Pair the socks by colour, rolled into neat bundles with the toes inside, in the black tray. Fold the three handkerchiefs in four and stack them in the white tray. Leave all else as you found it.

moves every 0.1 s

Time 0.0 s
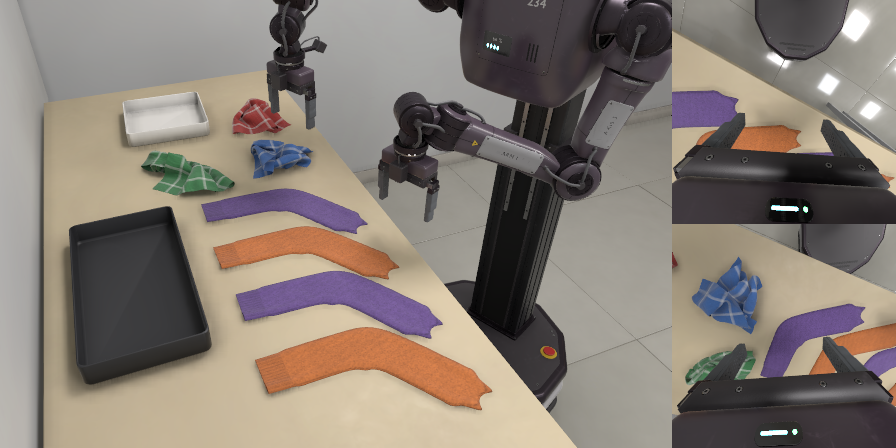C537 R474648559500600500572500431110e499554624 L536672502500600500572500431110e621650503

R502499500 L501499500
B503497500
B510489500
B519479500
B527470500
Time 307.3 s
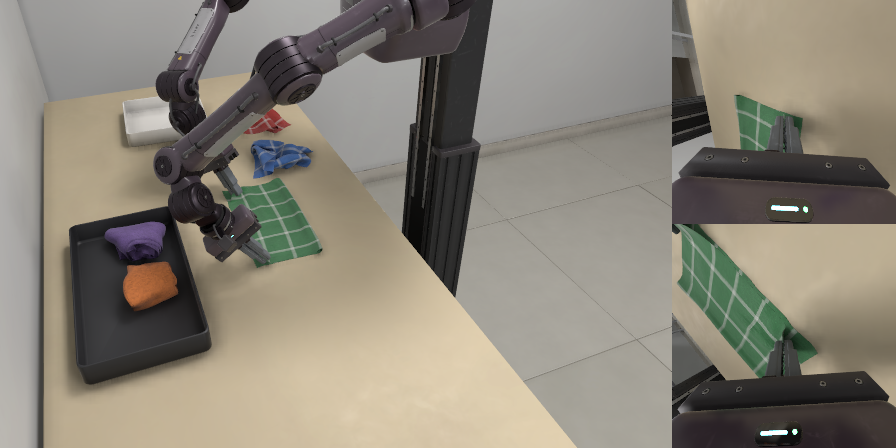C537 R439693547548585479422552535002e436588614 L462693486556580521425560471002e481587482

R500498501500500501500 L502496500
R500497500 L502496499499500501500
R500497500501500501500 L502497500
R499499502 L502497500500500501500
R499498502500500501500 L501496500500500501500
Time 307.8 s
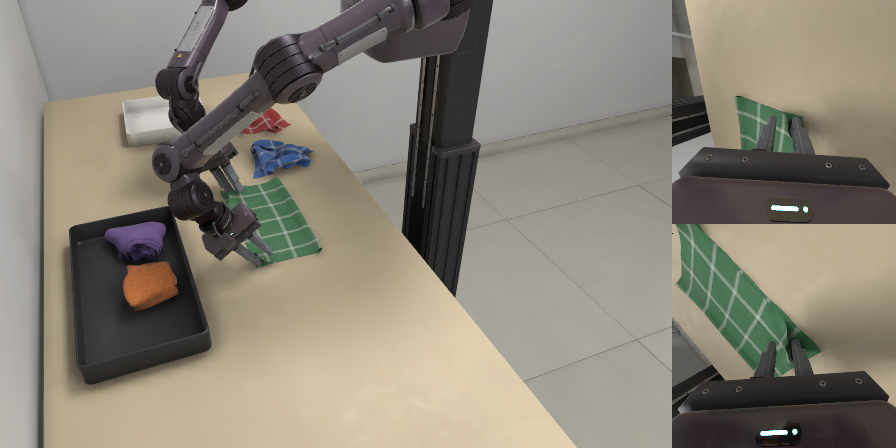C537 R438693547547586479422551535022e436587615 L462692485555581521424559471022e481586479

R497498502500500502503 L500496499499499502503
R494497503501500503500 L498497498498500504500
R492497505502500505500 L495497497498500506500
R490496506503500506500 L492496496498500508500
R488496506503500506505 L490495496497500508505
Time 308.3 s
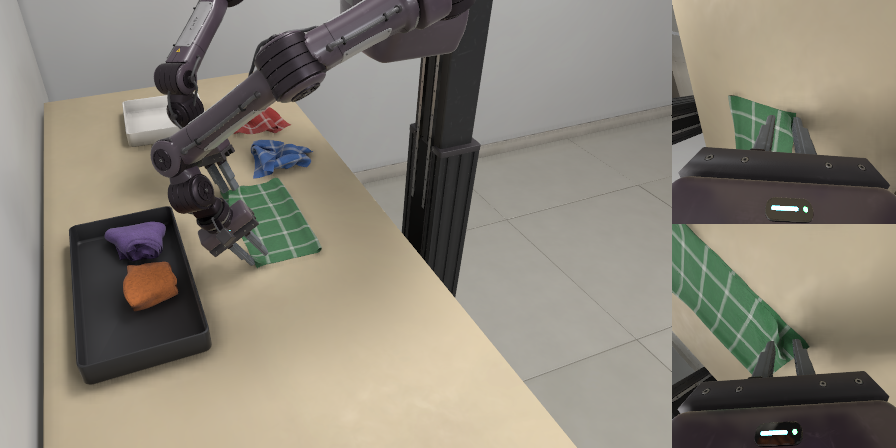C537 R434691550540590482418544537025e435585616 L458691484547586518419550469025e483581471

R489495505503500505500 L491494496497500508500
R493493504503501505500 L493493497497500508500
R498487500503504507500 L498489498499499510500
R503481495504507508500 L503484499502498512500
R508476491505509508500 L507477498504497513500
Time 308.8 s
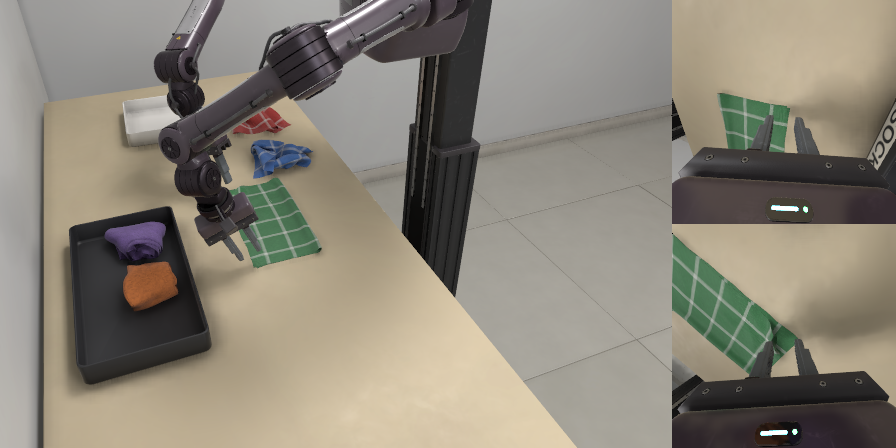C537 R430686550528595485416532544030e434581620 L455686482531594516412534467030e492574456

R511472488505510508500 L510473498504498513500
R512472487505510508500 L511473498503498512500
R512476488504510507500 L510474499503497512503
R511482488503509505500 L509477500505495512500
R512486489503508502503 L510480500507492512505
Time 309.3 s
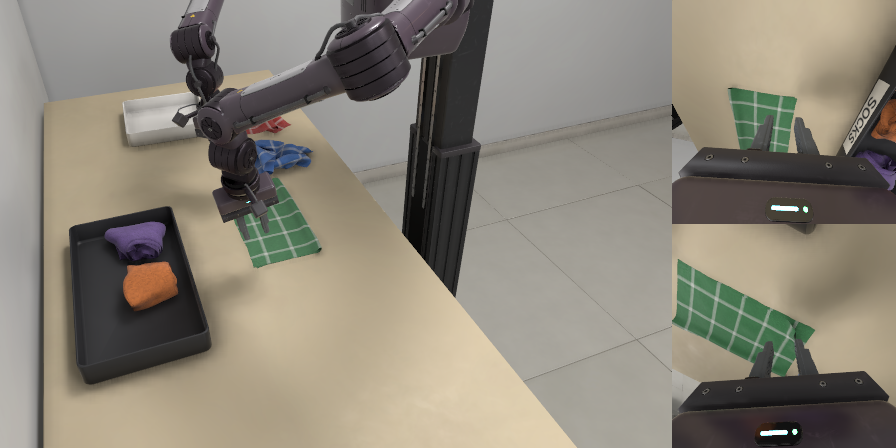C537 R436673543513599489423517561030e433576619 L460672481506597524408515462030e514566438

R512487490502508501500 L509481500508490512500
R512488490502508502504 L510481500508490512500
R512489491502508502500e498496486 L510481501508491512500
R512489491502508501500 L510482501508491512504
R513490491502508501500 L510482501508490512500
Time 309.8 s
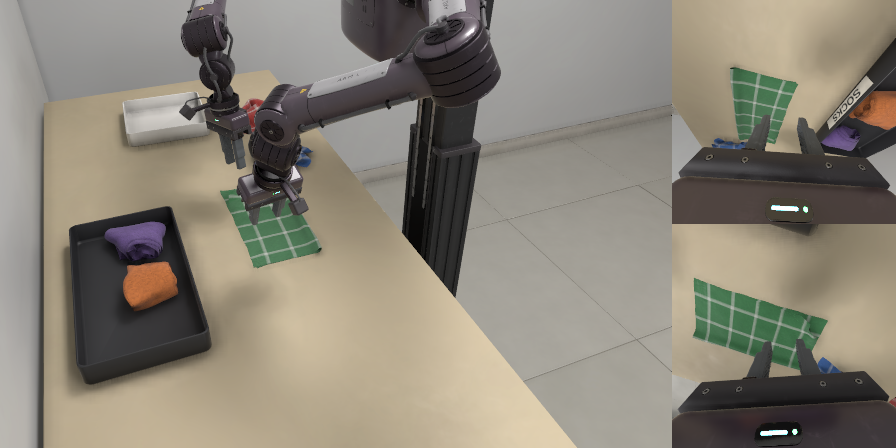C537 R442667538509599492432512572034e432575613 L464662481481591536414502449039e542564431

R513490491502508501503 L510481501507490512500
R513490491502507502500e498492484 L511482501507491512500
R513491491502507502500e498488480 L512483501508491512505
R513492491502508501500e499487479 L512483500508490512500
R513493492502508501500e499484480 L512483500508490512500
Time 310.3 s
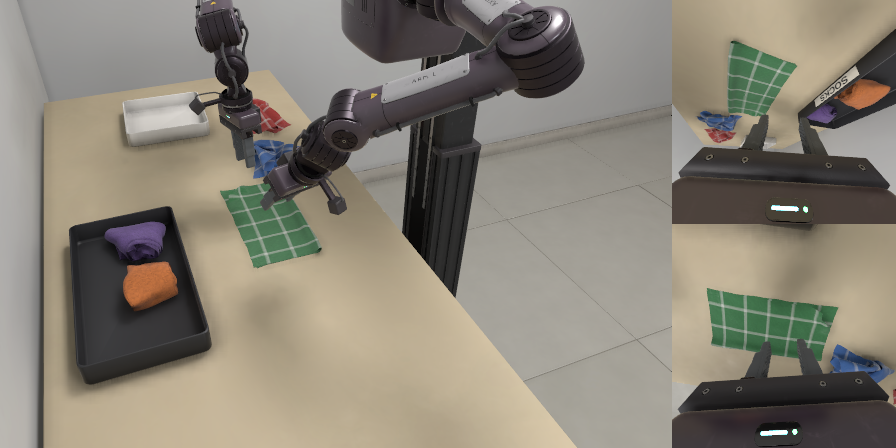C537 R450661531505600495444507583037e431571604 L471652480451576542428491431044e569561434

R513494492502508502500e500484479 L513484501508491512500
R514495492502508502504e502489478 L513485501507490513504
R514495492502508501500e503492479 L513486500507490513500
R514496492502508501505e504493479 L514486500508491512500
R514497491502508501500e505490477 L515487500508491512500e522494514
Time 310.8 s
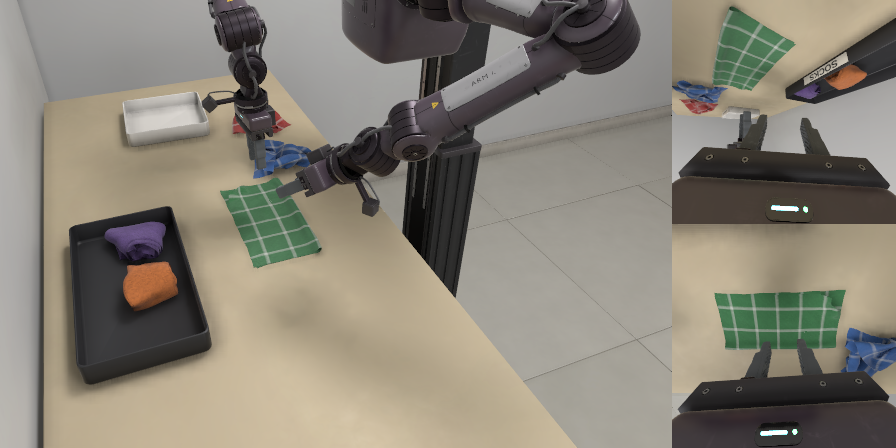C537 R457659526501600498458502591037e432564592 L478644480428556540444487418048e587556442

R513498492501507501500e506488478 L514488500507491511500e516494512
R509499496501504501500e504493486 L509493500504494507500e506497505
L503498501501498503503e500500500
hold
hold
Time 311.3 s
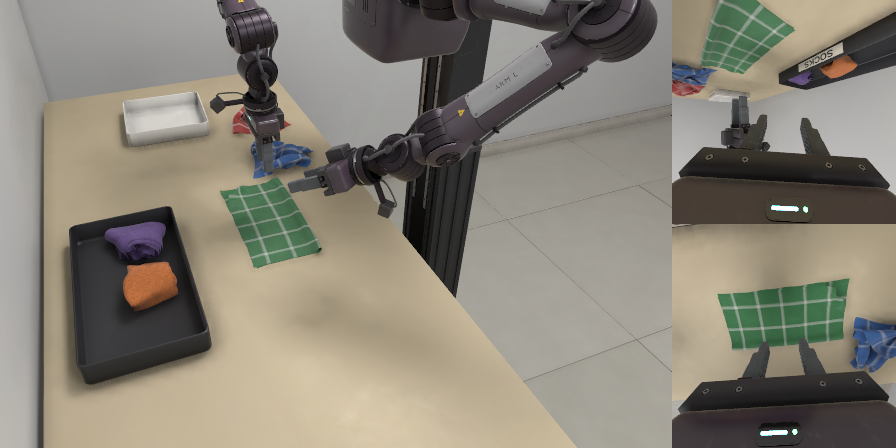C537 R461659524500600500464500593042e434561586 L482641479418545537453487412048e591554445

hold
hold
L502499501
hold
hold
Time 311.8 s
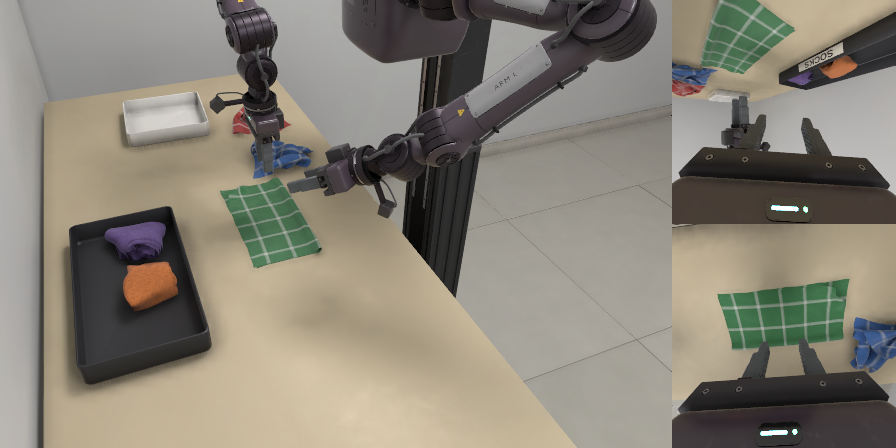C537 R461659524500600500464500593042e434561586 L482641479419545537453487412051e591554446

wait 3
R500499502
hold
R500499502
hold
hold
R493508510500507500495
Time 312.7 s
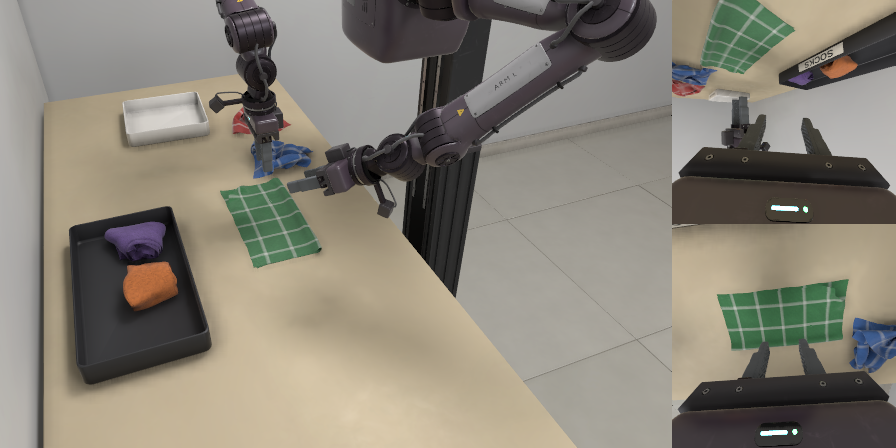C537 R460658524500600500464500593042e433561586 L482641479419545537453487412051e591554445

R485516519500514500500
R482520522499517500493
R481519522499517500500
R481519522500517500493
R481519520500516501500
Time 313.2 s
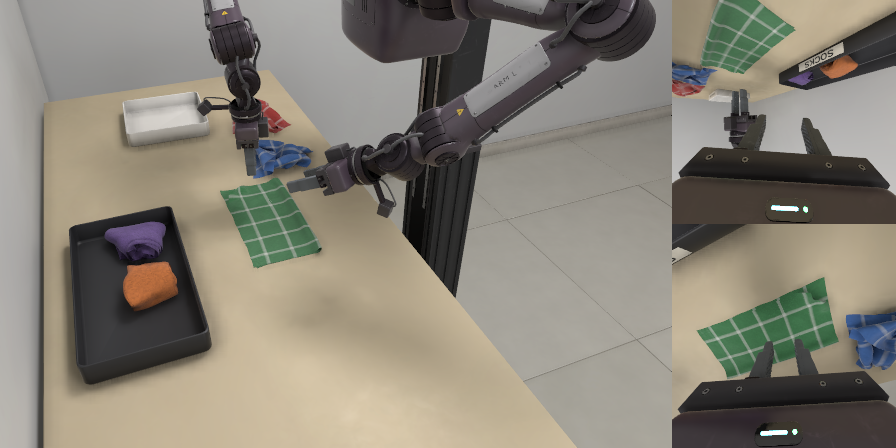C537 R450669535500600500494500600029e431567598 L482641479419545537453487413051e591554445

R481519521500516500493
R480519521500516500500
R479519522500516500493
R478519521500517500500
R477519521500517501494e501507514
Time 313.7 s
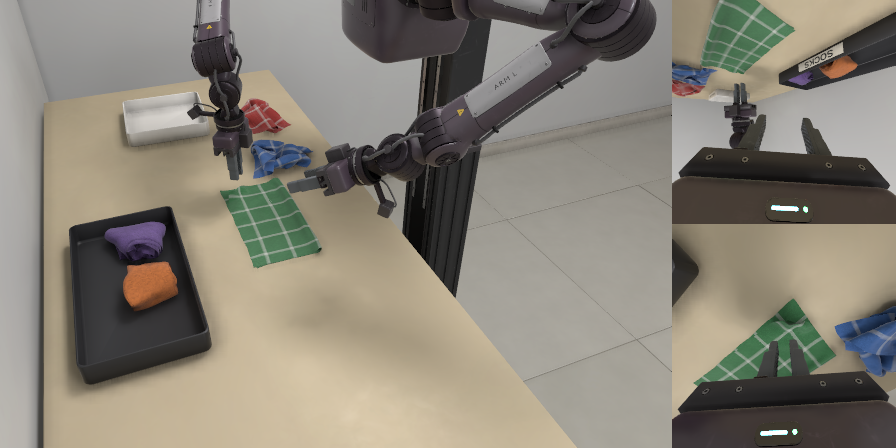C537 R440679545500600500521500598015e431573609 L482641479419545537453487412051e591554446

R479518519500516501500e501505512
R487510512500510500497
hold
R501499501500500500497
hold
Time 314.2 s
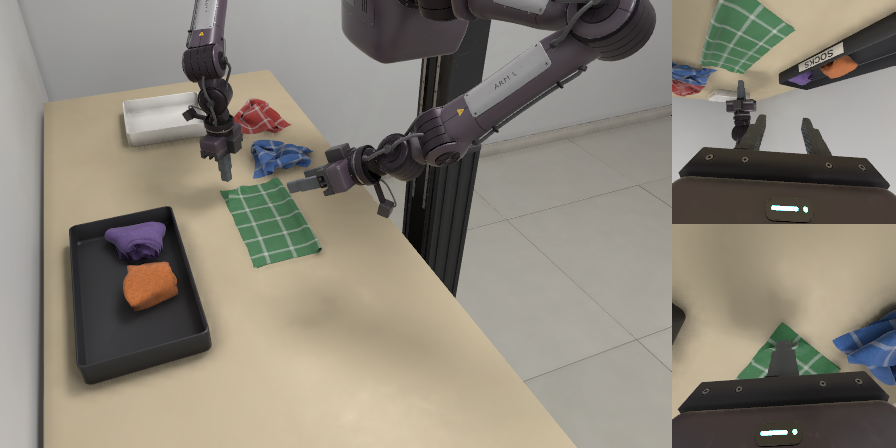C537 R432685551500600500540500592000e431575613 L482641479419545537453487413051e592555446

hold
hold
R500500501499500500540
R500499501499500500540
R501499501500500500540
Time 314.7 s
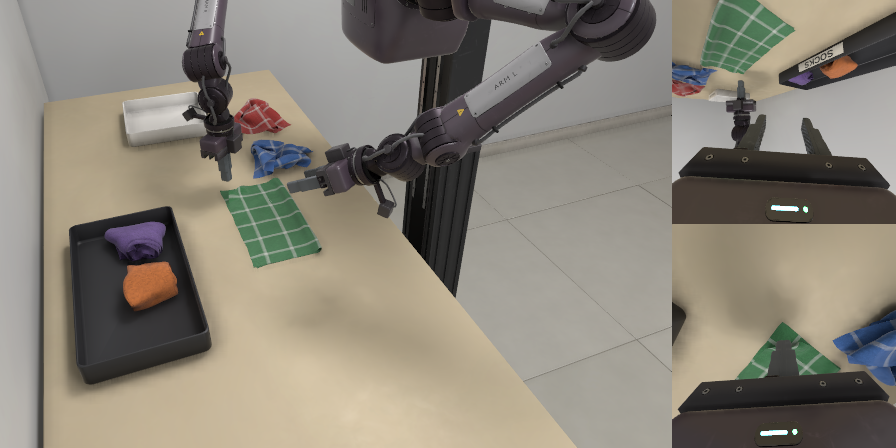C537 R433685551500600500539500592000e432575613 L482641479419545537453487412051e592555446

R501499501500500500540
R501500501500500500540
R501500501500500500540
R501500501500500500532
hold
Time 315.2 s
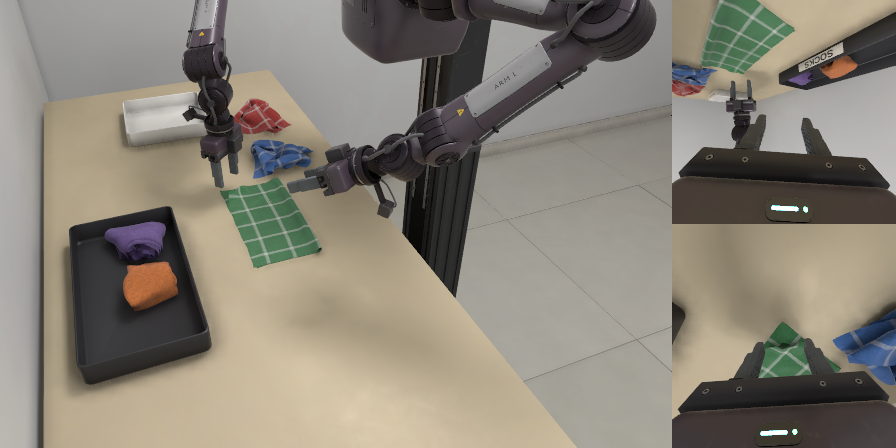C537 R433685551500600500539500592056e432575613 L482641479419545537453487412051e592555446

hold
R500499501
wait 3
R501499501500492501497
R502500500500485501500
R502500499500483500500
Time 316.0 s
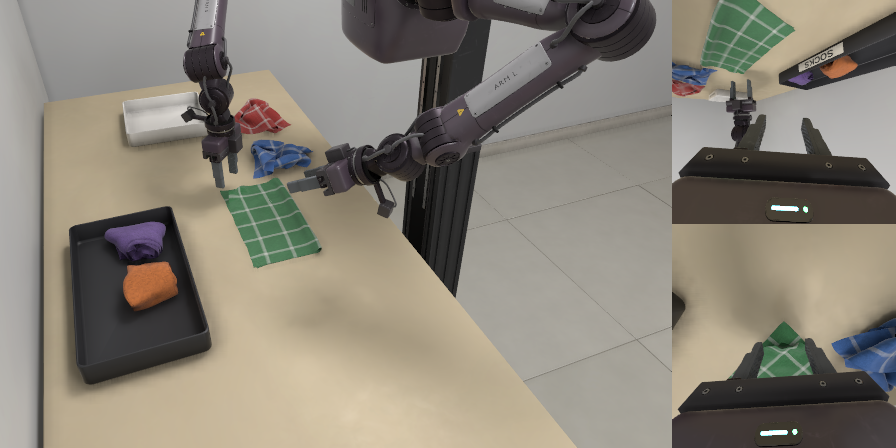C537 R433685551500600500532500595059e431574612 L482641479419545537453487412051e592555446

R502499499500483500500
R502499500500483500500
R502500501499483500493
R502500500499484500500
R502500500500484500496
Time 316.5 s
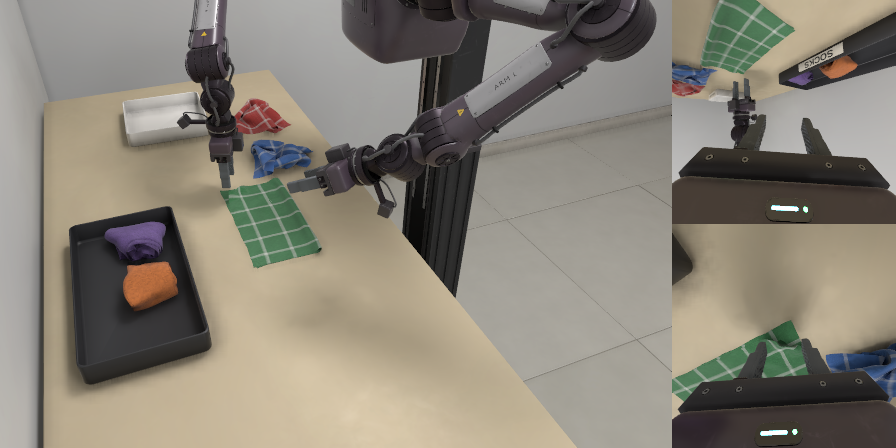C537 R434685550500600500500500600049e431572610 L482641479419545537453487412051e592555446

R501500500500483500500
R501500500500483500497
R502500500500483500500
R502500500500483500500e499493492
R502500500500484500500
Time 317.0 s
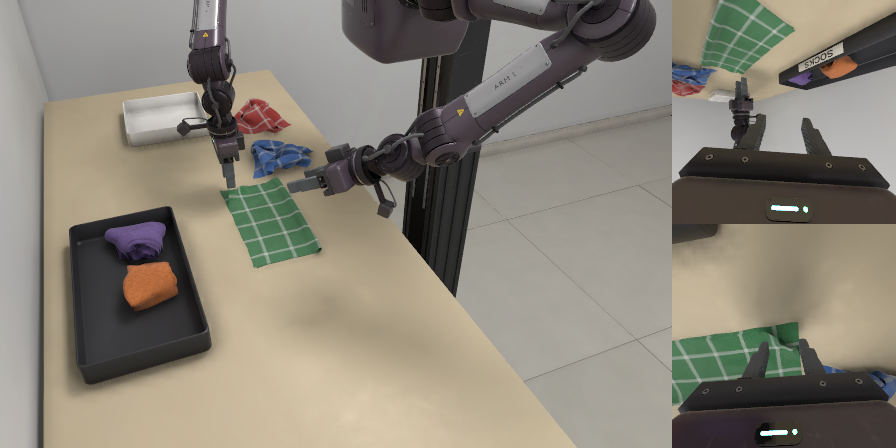C537 R434685549500600500464500593042e430569607 L482641479419545537453487413051e592555446

R502501500500484500495
R501501500500483500500e500500499
R501500501500483500497e501505502 Le497499498
R501500501500483500500
R501501500499483500497
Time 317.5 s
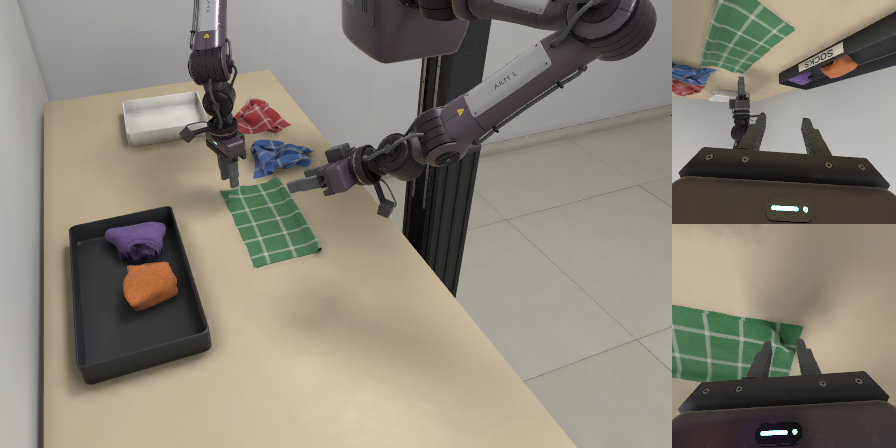C537 R435686549500600500439500579034e431569606 L482641479419545537453487412051e591554445

R502501500499483500500
R502501501500484500497e500500498
R502501500500484500500
R502501500500483500497e501505498
R501501500500483500500
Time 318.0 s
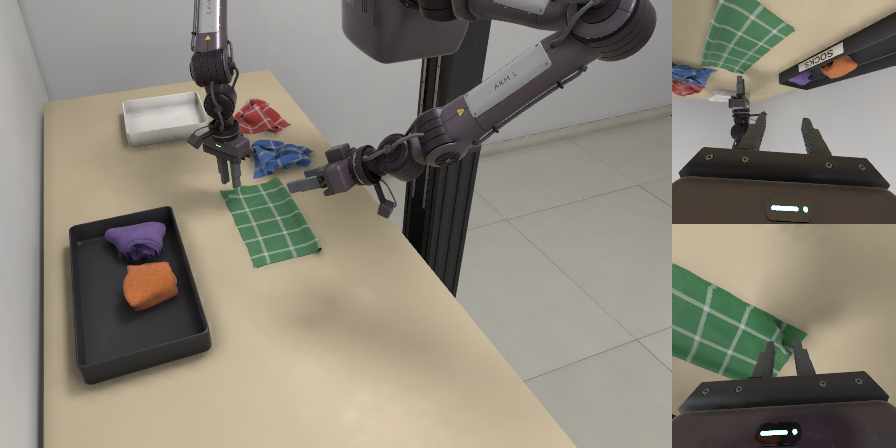C537 R435687548500600500415500552025e431569605 L482641479419545537453487412051e591554446

R501502502500485500500e501505500
R501504501500491500500
R501506501500497500500e501508501
R501509501e502511500
R501510502
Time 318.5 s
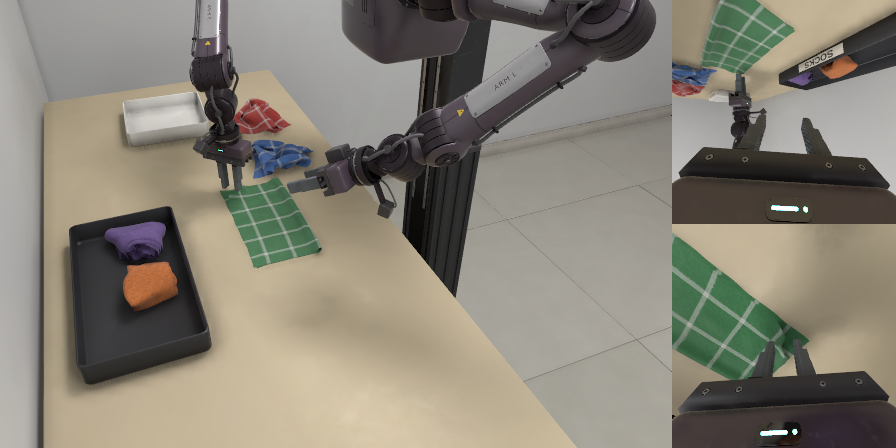C537 R436690548500600500408500539025e431573606 L482641479419545537453487412051e591554446

R501508501
R502507501
R503503500
R503500500
R504499499
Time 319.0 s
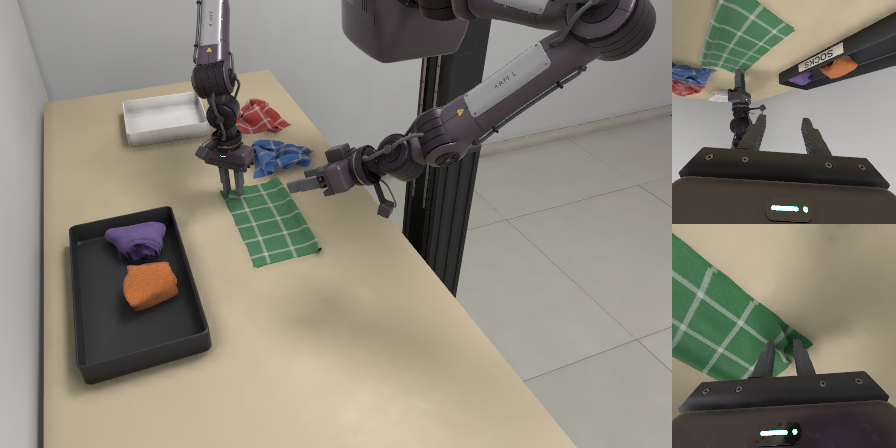C537 R436693548500600500408500539025e432575605 L482641479419545537453487412051e591554445

R505500499
R506500499
R506499498
R507499498
R508500498
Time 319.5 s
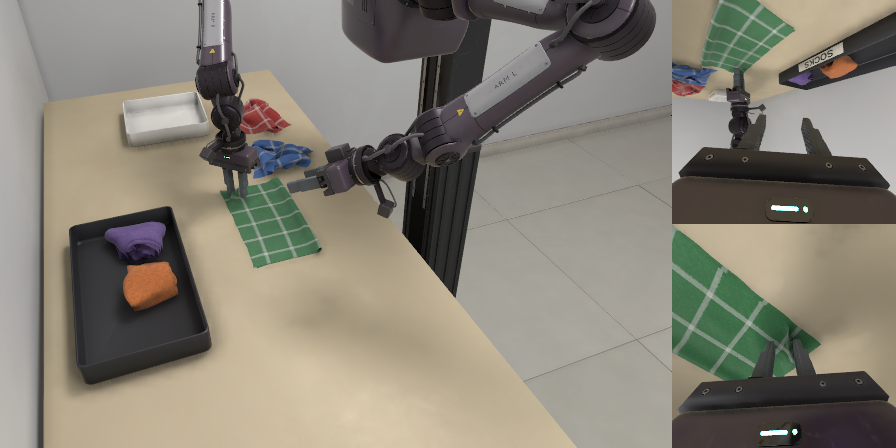C537 R439693546500600500408500539025e432576604 L482641479419545537453487412051e591554445

hold
hold
hold
R500502502
R500505502
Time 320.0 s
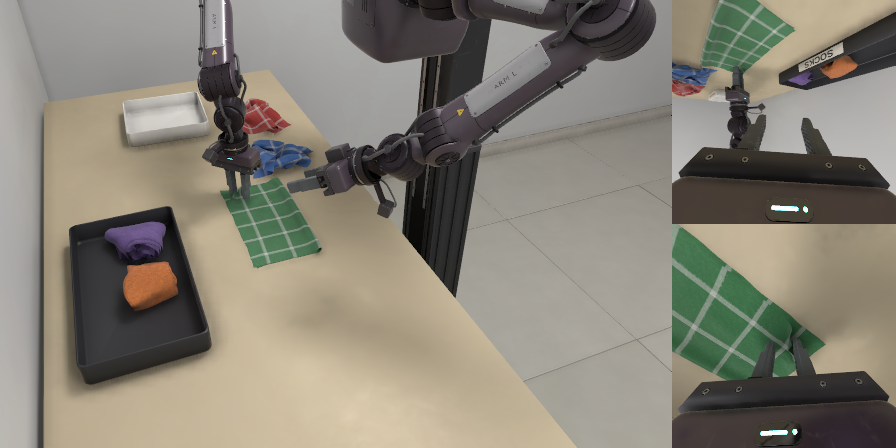C537 R440694546500600500408500539025e432576603 L482641479419545537453487412051e591554445

R500505502
R499503501499500500508
R498501501
R498500502500500500514
R497500503
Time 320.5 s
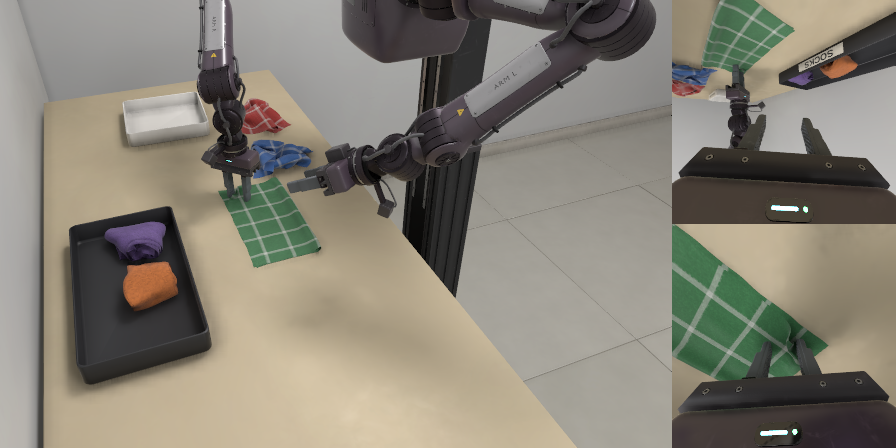C537 R440695546500600500408500539039e432577603 L482641479419545537453487412051e591554445

R497500503500500500510
R497500503
R497500502500500500506
R497500502
R497500503500500501505
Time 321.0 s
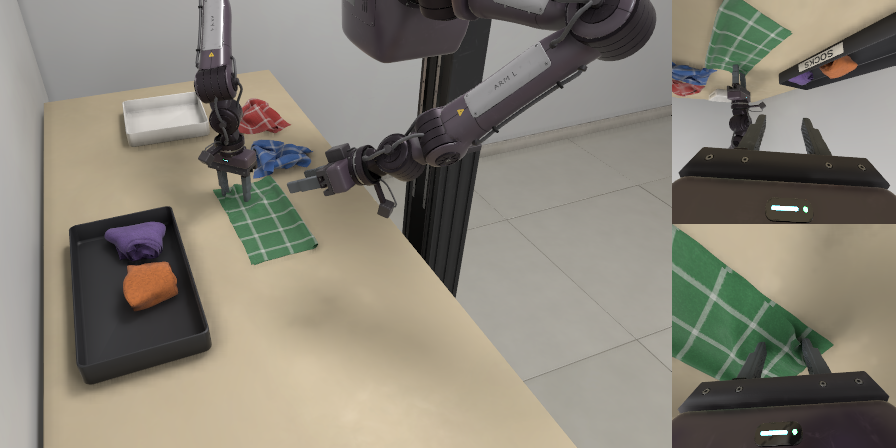C537 R438695547500600500408500539056e432577604 L482641479419545537453487412051e591554445

R497500503
R498500502500500500506
R497500502
R497500502
R498500503
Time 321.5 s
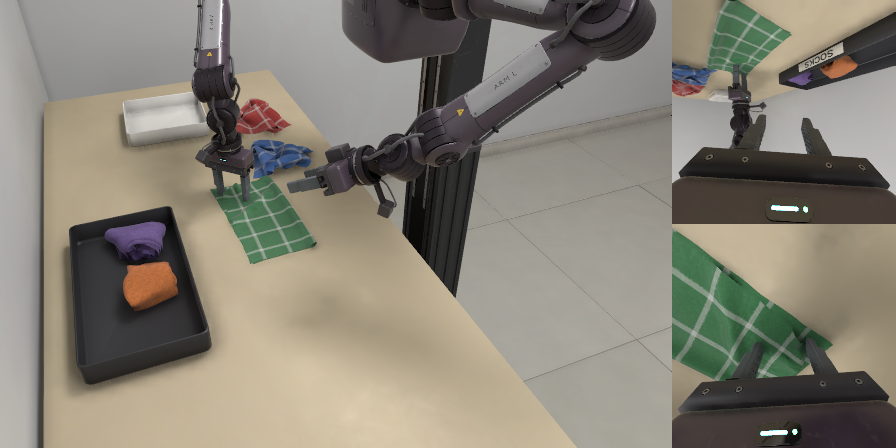C537 R436695548500600500408500539062e432577604 L482641479419545537453487412051e591554445

R498500503
R498500502
R498499502
hold
R500500501
hold
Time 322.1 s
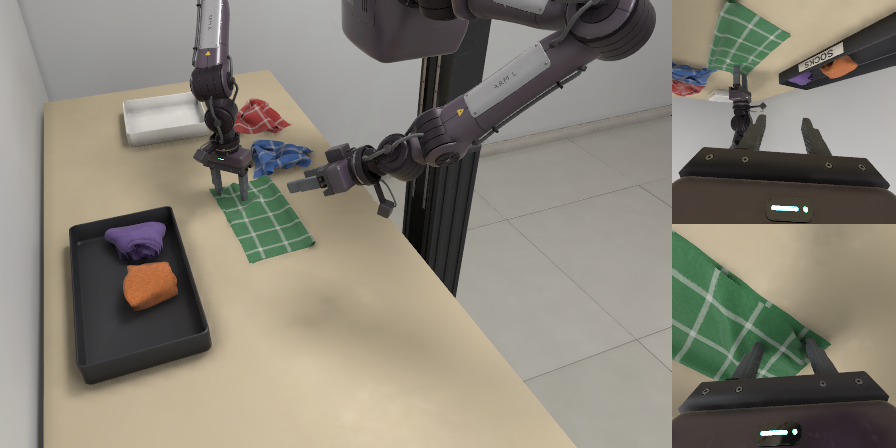C537 R435695548500600500408500539062e432577605 L482641479419545537453487412051e591554445

hold
R500496501
R499493502
R499490502
R501488501499501500496
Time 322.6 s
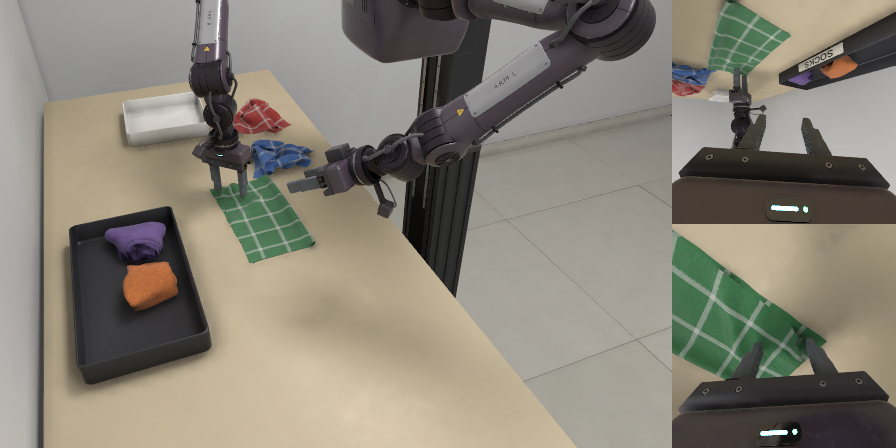C537 R434692549500600500408500539062e432575605 L482641479419545537453487412051e591554445

R503485498499506500500
R505483494500512500493
R508481489500515500494
R512480485500515500495
R514480482500515500500
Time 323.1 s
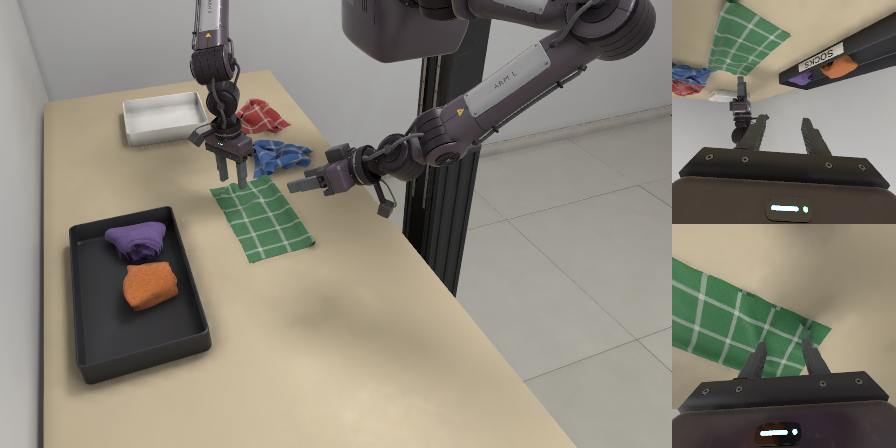C537 R439682543500600500420500560050e431573606 L482641479419545537453487412051e591554445

R515481482500515500497
R515484483500516500500
R517486484500516500500
R519487484500516500500e502499483
R521488483500516500495
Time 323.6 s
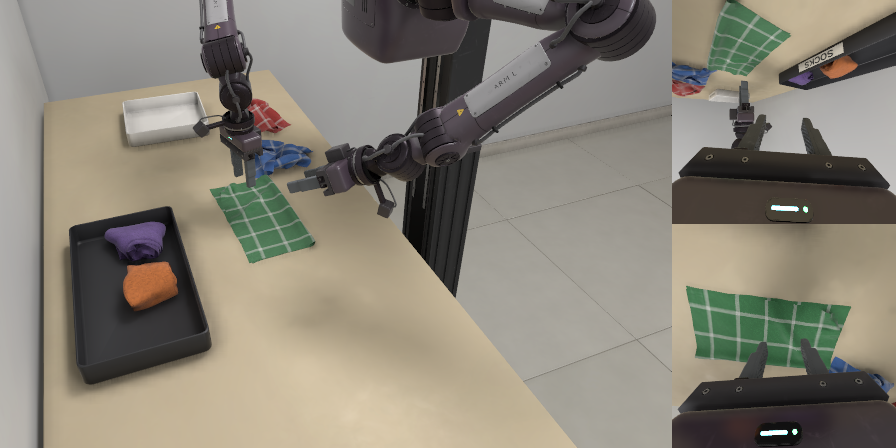C537 R448674532500600500442500582042e432573598 L482641479419545537453487413051e591554445

R522489482500517500500
R522491484500516500500
R514495491500509500500
hold
hold
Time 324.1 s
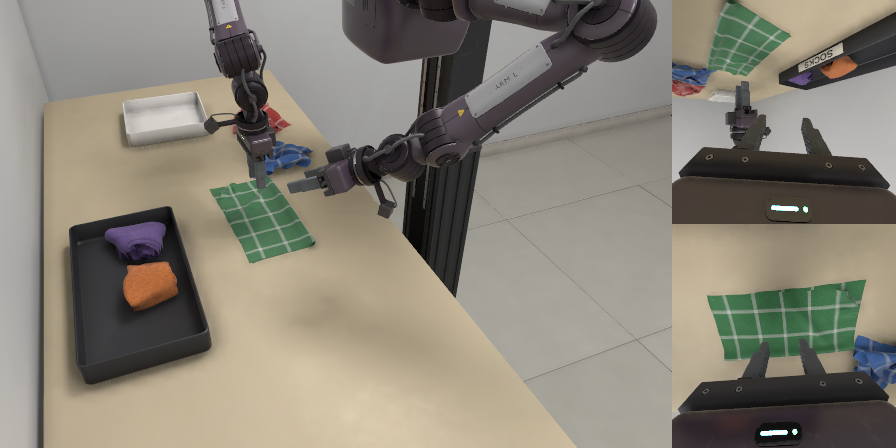C537 R455671526499600500458500591042e434574591 L482641479419545537453487412051e591554446

hold
R501519502500501500500
R501537502
R502540502
R501535502
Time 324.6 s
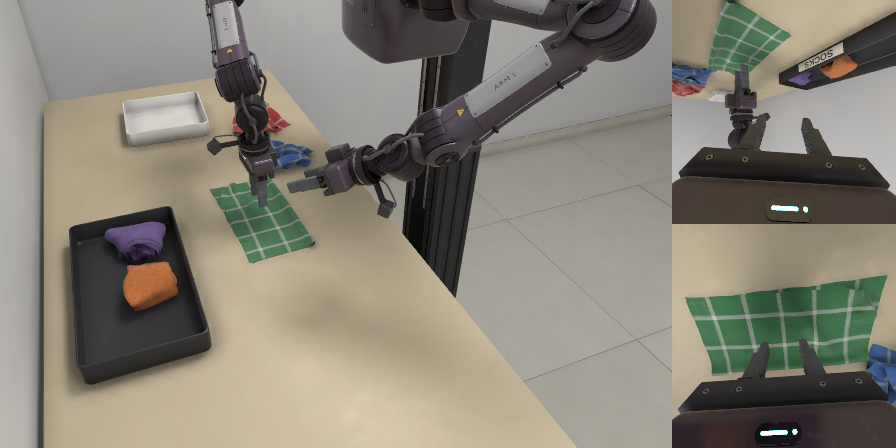C537 R455684527500600500458499591042e436581590 L482641479419545537453487412051e591554446

R501528502499501500500
R501520502
R501514501
R501510501500500500500
R500506501
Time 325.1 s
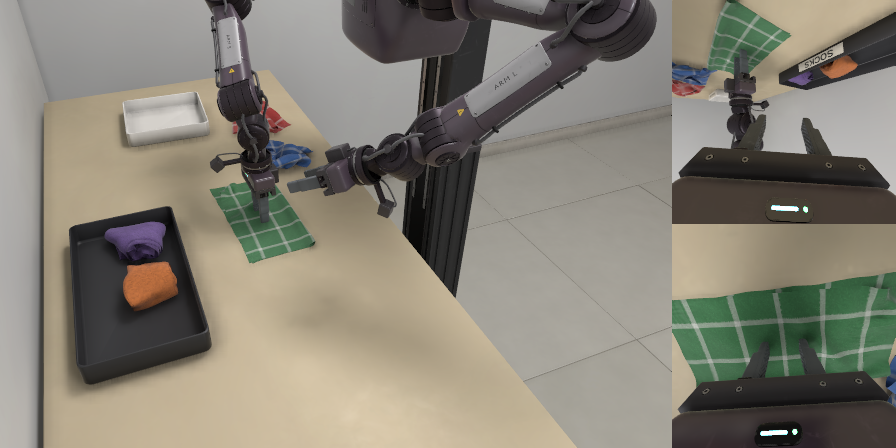C537 R455695527500600500459500591042e439587589 L482641479419545537453487412051e591554446

R500504501
hold
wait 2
R500502501500500500494
R499502501
R498502501
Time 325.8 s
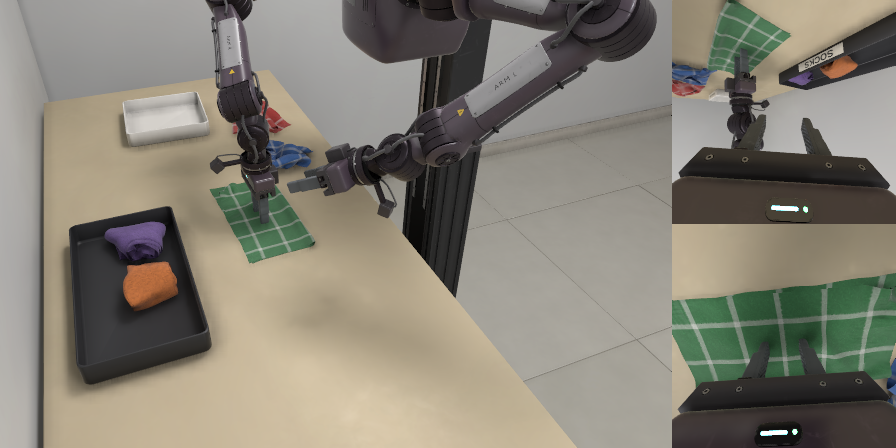C537 R455695527500600500459500591042e439587588 L482641479419545537453487412051e591554445

R498502501
R498502501500501500494
R498502501
R498502501500500500494
hold
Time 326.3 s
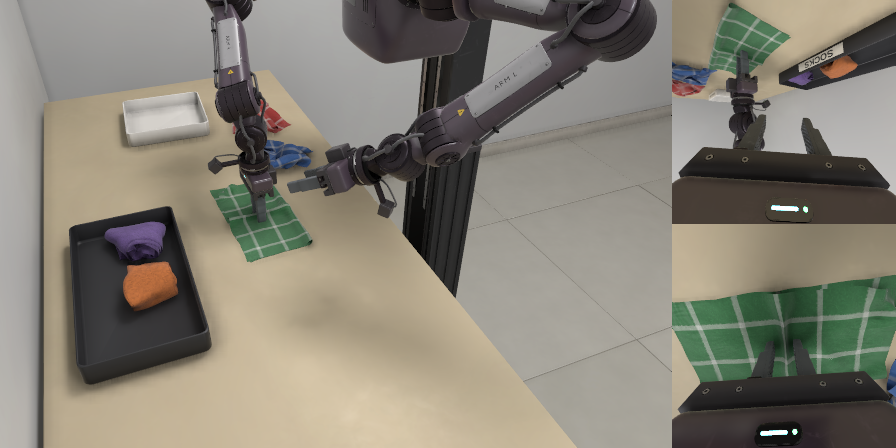C537 R454695526500600500460500591026e439587588 L482641479419545537453487412051e591554445

R499502502500500500494
hold
R500502502500500500494
hold
R500502502500500500497
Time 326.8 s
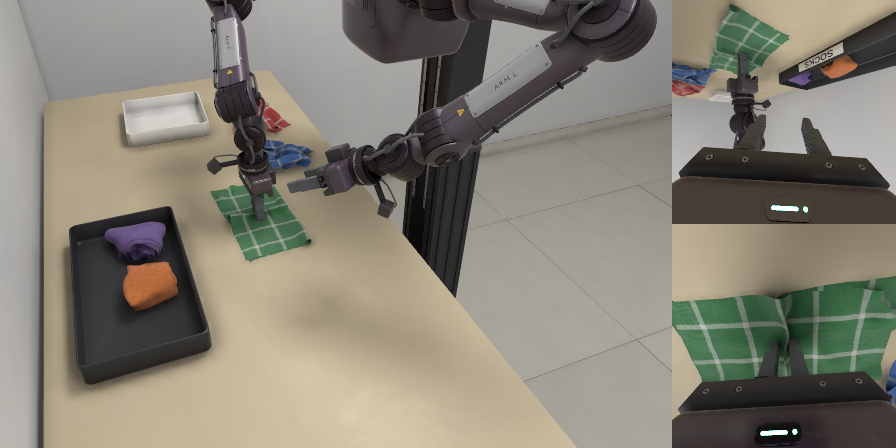C537 R454695526500600500459500591014e439587588 L482641479419545537453487412051e591554445

hold
hold
R500502502500500501496
hold
R500502502500500500497
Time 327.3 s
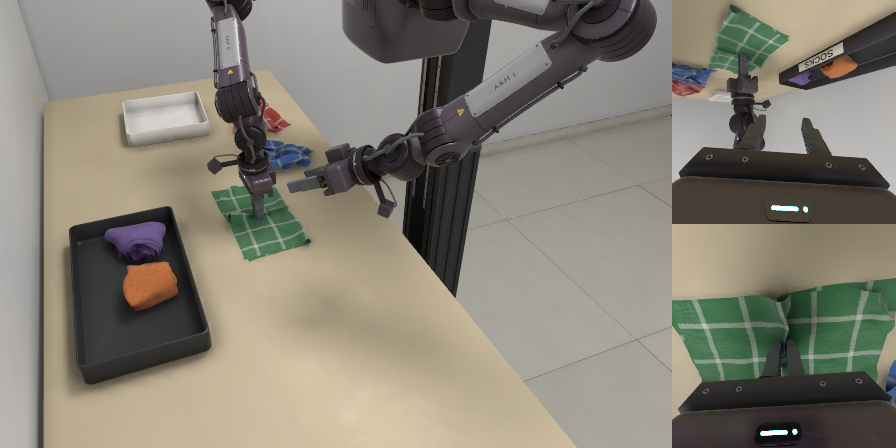C537 R454695526500600500459500591007e439587588 L482641479419545537453487412051e591554445

hold
R500502502500500500497
hold
hold
R500502502500501500504
hold
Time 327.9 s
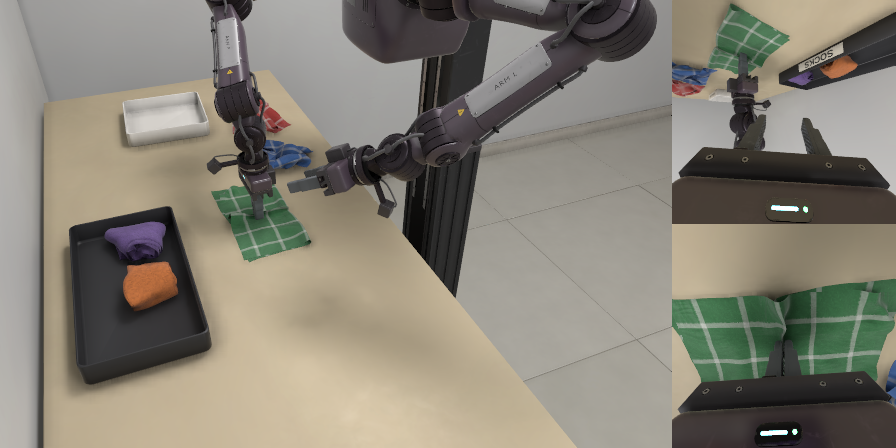C537 R454695526500600500459500591002e439587588 L482641479419545537453487412051e591554445

hold
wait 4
R500497502
R500492502
R500488501
R500486501
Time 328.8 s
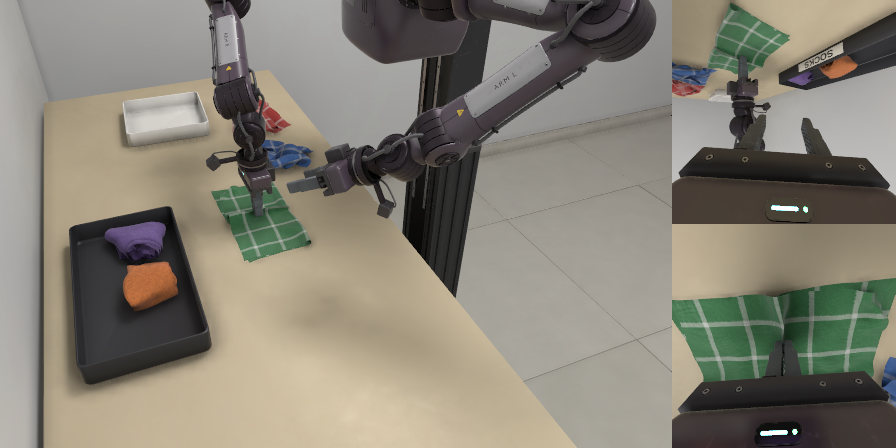C537 R453692526500600500460500592002e438586589 L482641479419545537453487412051e591554446

R500485501
R500485501
R499484500
R499483501
R499481501
